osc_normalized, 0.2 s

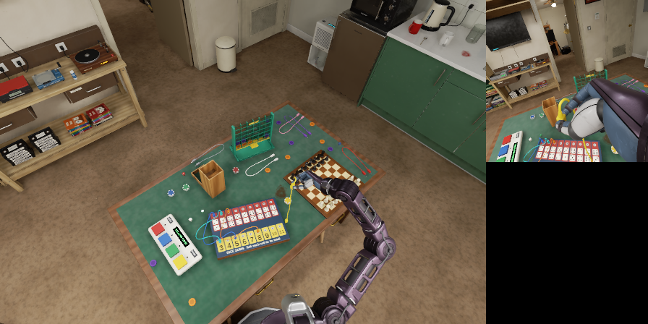R 511 -178 548, 14 81 -57, 98 -18 0, 2, tips 12 28 104, 13 48 105, 6 38 53, -9 35 47, -18 35 43. Base. Camera 23 167 1472, 56 -16 -81, -27 -96 0

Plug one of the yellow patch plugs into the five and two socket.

[0.000, 0.000, 0.000, 0.000, 0.000, 0.000, 1.00, 0.000, 0.000, 0.000, 0.000, 0.000, 0.000, 0.000, 0.000, 0.000, 0.000, 0.000, 0.000, 0.000, 0.000, 0.000, 0.000, 0.000, 0.000]
